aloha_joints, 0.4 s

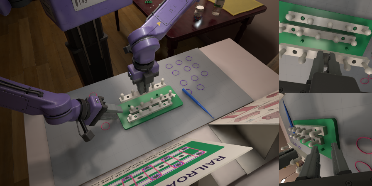R joints 80 72 66 113 -44 -30 -156, 440 -169 58, 19 74 -65, -15 -63 -76, 26. L joints 92 11 73 92 -63 -87 92, 440 -41 93, 0 -1 -100, -24 -97 1, 12. Torso joints 820. Base. Camera 760 -313 612, -48 38 -79, 64 77 -1
[1.606, 0.186, 1.272, 1.605, -1.101, -1.510, 1.607, 0.13, 1.393, 1.252, 1.155, 1.975, -0.767, -0.529, -2.717, 0.28, 0.820, 0.000, 0.000, 0.000]

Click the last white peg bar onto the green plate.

[1.567, 0.174, 1.245, 1.574, -1.148, -1.468, 1.582, 0.00, 1.393, 1.252, 1.156, 1.975, -0.765, -0.530, -2.719, 0.28, 0.820, 0.000, 0.000, 0.000]
